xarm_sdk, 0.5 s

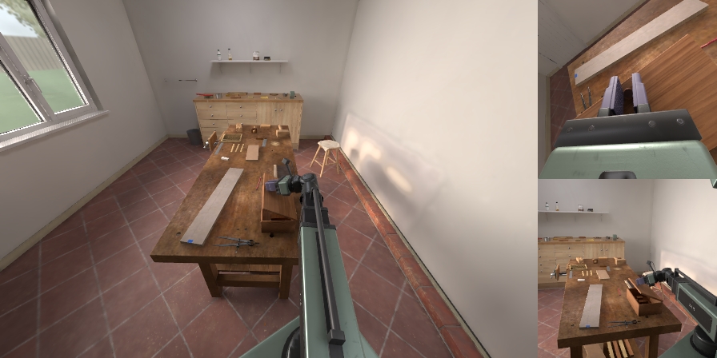R 603 -183 168, 73 60 -34, 56 -80 -20, 17. Base. Camera 33 128 657, 72 -39 -57, -47 -88 0
arm.set_servo_cartesian([603.4, -183.4, 167.5, -149.6, -67.1, 6.7])
arm.set_gripper_position(156)
base.move(0.0, 0.0, 0.0)

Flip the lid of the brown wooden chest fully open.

arm.set_servo_cartesian([578.6, -227.4, 209.3, -114.3, -74.4, -16.8])
arm.set_gripper_position(83)
